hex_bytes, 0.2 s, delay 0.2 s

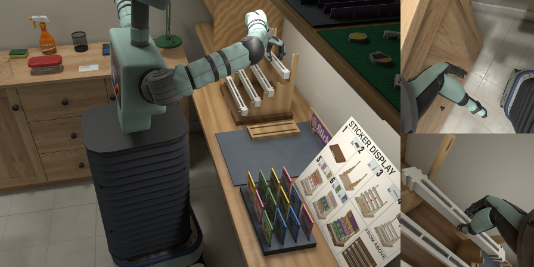R 304 770 1487, 0 100 -1, 98 0 19, 18, tips 12 25 106, 17 55 106, 3 55 106. L -324 1093 1700, -7 82 -57, -9 -58 -81, 81, tips 13 10 103, 18 -89 104, 3 -90 105. Base. Camera 1844, 0 62 79, 100 1 0

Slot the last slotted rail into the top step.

800800800800800800F6A800800800800800800800800800800800800800800800000800800800800800800800800800800800800
